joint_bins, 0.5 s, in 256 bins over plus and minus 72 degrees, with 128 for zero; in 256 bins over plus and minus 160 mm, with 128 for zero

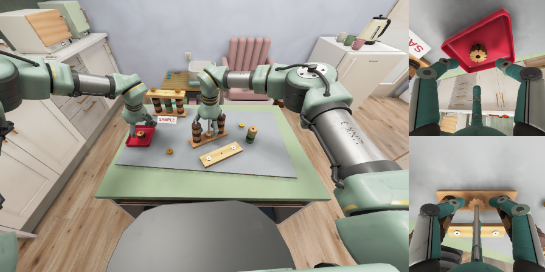R joints 98 11 -109 70 -104 92 -57, 587 -51 66, 0 0 -100, -9 -100 0, 53, tips 0 -34 147, 30 17 147, -30 17 147. L joints 110 28 -131 86 -116 79 -145, 618 277 75, 25 31 -92, -97 5 -25, 72, tips 0 47 147, 40 -23 147, -34 -20 146. Torso joints 298. Base. Camera 108 -3 533, 68 -4 -73, -6 -100 0

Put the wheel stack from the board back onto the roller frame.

146 131 129 127 135 144 115 97 128 128 128 128 128 128 128 128 128 135 126 133 124 139 144 146 154 128 128 128 128 128 128 127 127 129 128 128 128 128
